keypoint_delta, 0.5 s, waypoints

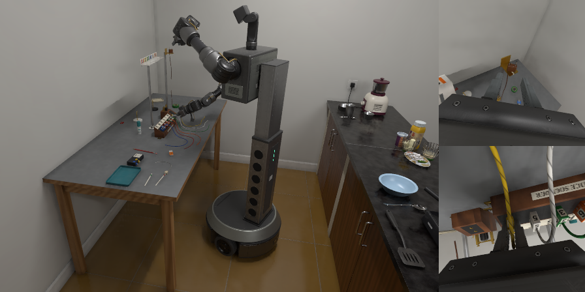R -320 862 2164, -85 50 16, -18 0 -98, 12. L -299 348 2294, -52 50 70, 80 0 60, 39. Base. Camera 1689, 2 45 89, 100 -4 0

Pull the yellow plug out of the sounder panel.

R505491499497500486502500510 L500500500 B500500500
